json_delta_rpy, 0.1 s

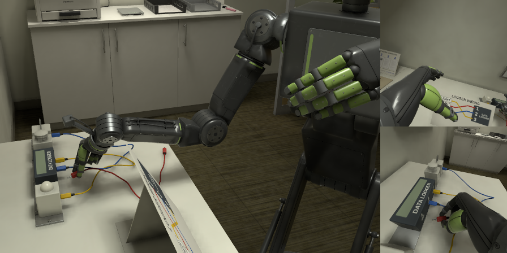R 443 -597 50, 39 -26 -89, -69 -72 -9, 0, tips 4 37 123, 17 55 125, 7 45 62, -10 43 56, -22 42 51. L 527 73 493, 4 -76 -64, -98 9 -17, 96, tips 15 12 123, 21 -106 124, 4 -106 125, -13 -107 122, -28 -104 102. Base. Camera 1120 249 719, -75 -49 -45, -56 83 2

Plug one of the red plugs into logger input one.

{"right": {"position": {"x": -1.7, "y": 4.0, "z": -4.0}, "rotation": {"roll": -2.2, "pitch": 0.5, "yaw": 2.8}}, "left": {"position": {"x": -0.2, "y": -0.3, "z": 0.1}}}
